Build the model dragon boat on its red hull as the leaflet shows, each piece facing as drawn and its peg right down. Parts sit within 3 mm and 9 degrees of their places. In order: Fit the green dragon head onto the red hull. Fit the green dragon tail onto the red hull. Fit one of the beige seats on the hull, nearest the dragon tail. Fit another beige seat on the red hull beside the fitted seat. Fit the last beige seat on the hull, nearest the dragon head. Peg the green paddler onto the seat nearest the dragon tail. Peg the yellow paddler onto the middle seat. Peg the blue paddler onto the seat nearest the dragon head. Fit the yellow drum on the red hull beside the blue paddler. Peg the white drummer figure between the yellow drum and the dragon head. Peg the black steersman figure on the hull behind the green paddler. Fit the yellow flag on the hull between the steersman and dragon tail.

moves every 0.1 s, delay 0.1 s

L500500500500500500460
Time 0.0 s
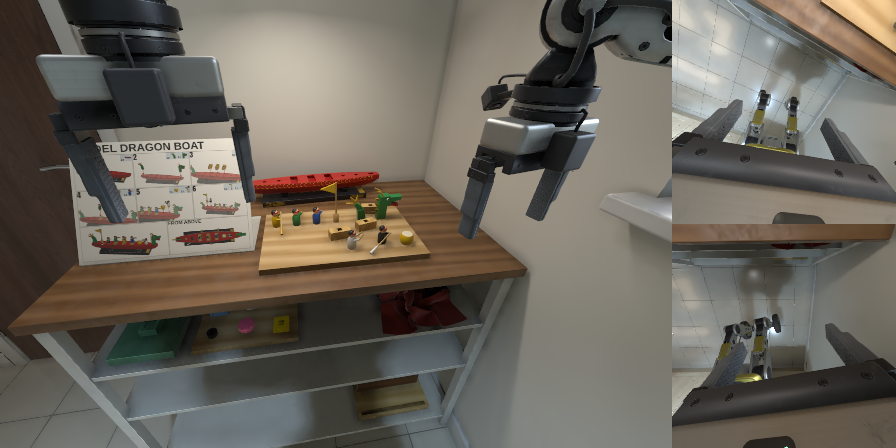C531 R554543323500600500593500536110e611503282 L462529311500600500593500536110e419479253 E479531

R496497497500499500500 L495501498500496500460
R490493492500497500500 L488502493500490500460
R484489488500495500500 L478503488500482500460
R479486484500493500500 L469504483500475500467
R477484482500492500500 L465505480500471500500e479495471
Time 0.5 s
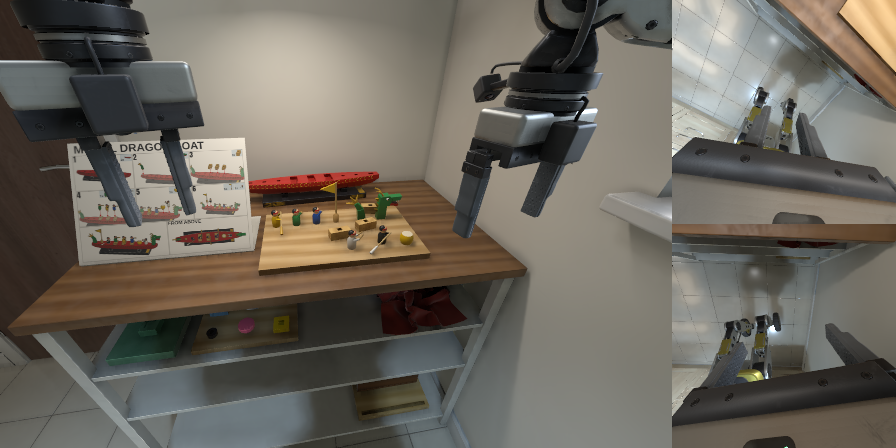C531 R549539320500600500591500541110e609500282 L455531307500600500584500554033e415479249 E479531

R477483482500493500500 L463505479500469500500e480495469
R477484483500493500500 L464505479500469500500e476503473
R476484483499493500500 L464505480500469500500e472511476
R476484483499492500500 L463506480499469500500e471515477
R477484482500492501500 L463505480499470500500e471518477
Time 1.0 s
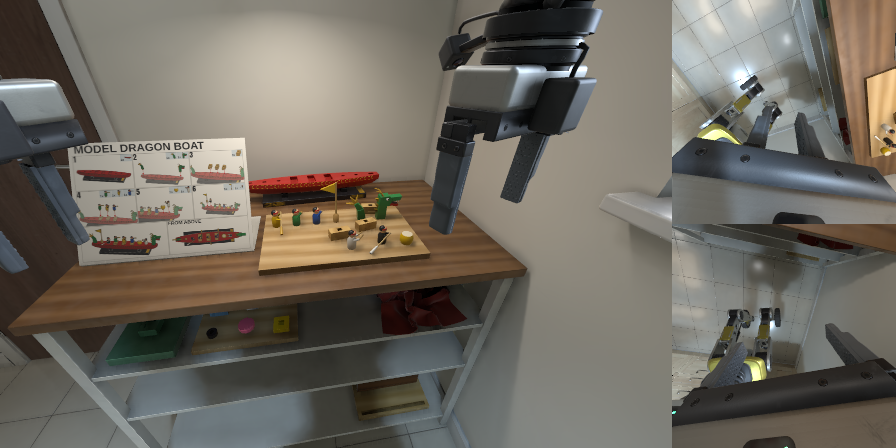C531 R536530310501600500584499554110e602488281 L435534296500600501539499592033e401480234 E479531

R480485484500494501500 L463505480500470500500e475518475
R483488487500495500500 L463505480500469500500e477520475
R489493492500496500500 L464505479499469501500e479520475
R496497497 L464506480499469501500e480522477
L464506480500469500500e482523476
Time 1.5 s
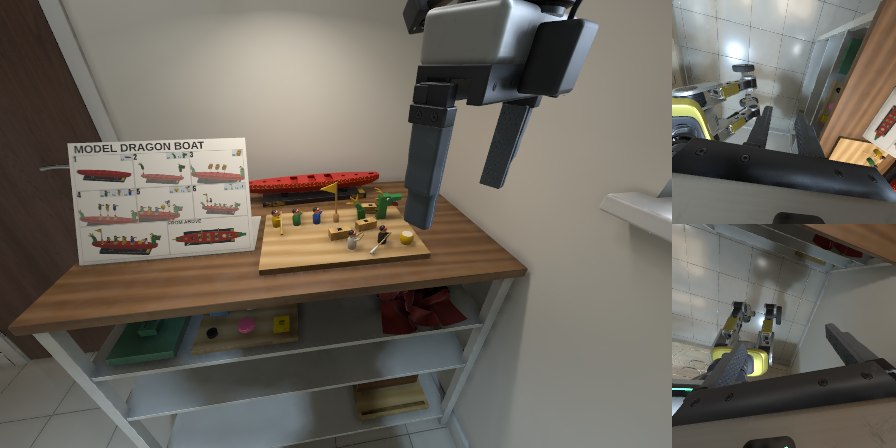C531 R527524303500600500578499562110e595481279 L414537285500600500481500598033e387490220 E479531

L463506480500469500500
L463505480499469500500e488523477
L464505480499470500500e489525479
L463506480500470501500
L463505480500469501500
